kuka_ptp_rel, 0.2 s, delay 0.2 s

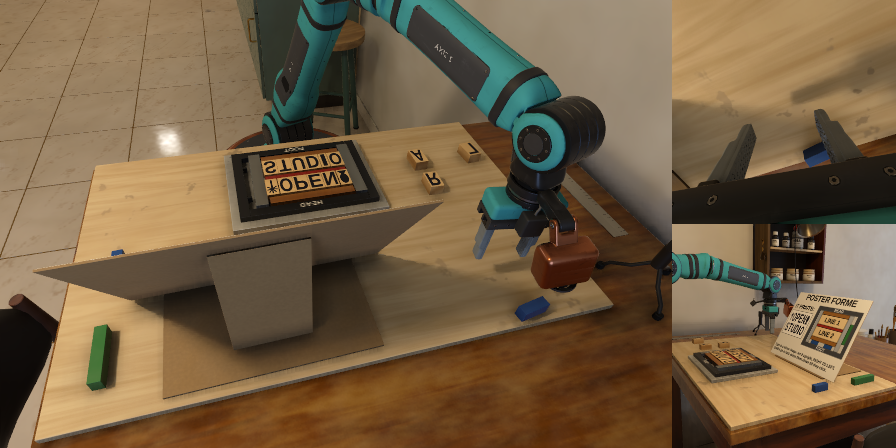R joints -34 23 78 0 79 25, 741 465 78, 0 -1 -100, -16 99 -1, 66. Camera 1215 202 593, -70 -2 -71, -6 100 3

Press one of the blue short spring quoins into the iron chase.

PTP_REL {A1 0.01, A2 1.94, A3 -2.94, A4 -0.01, A5 1.01, A6 -3.74}
